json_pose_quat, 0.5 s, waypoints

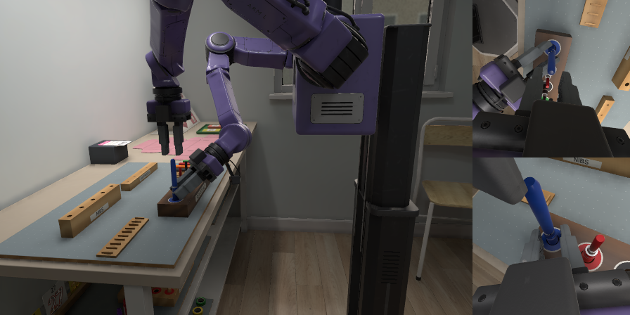R 422 107 868, 67 48 -57, 58 -82 0, 26. L 429 112 979, 0 1 -100, 100 -4 0, 25. Base. Camera 158 915 1183, 13 -96 -26, -99 -13 -3
{"right": {"position": [0.422, 0.107, 0.868], "rotation": [0.142, -0.845, -0.268, -0.441], "gripper": 0.026}, "left": {"position": [0.429, 0.112, 0.979], "rotation": [0.004, -0.721, -0.693, -0.001], "gripper": 0.025}, "base": [0.000, 0.000, 0.000]}

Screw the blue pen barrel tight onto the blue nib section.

{"right": {"position": [0.423, 0.108, 0.868], "rotation": [0.141, -0.845, -0.269, -0.440], "gripper": 0.000}, "left": {"position": [0.429, 0.113, 0.971], "rotation": [0.003, -0.721, -0.693, 0.000]}}
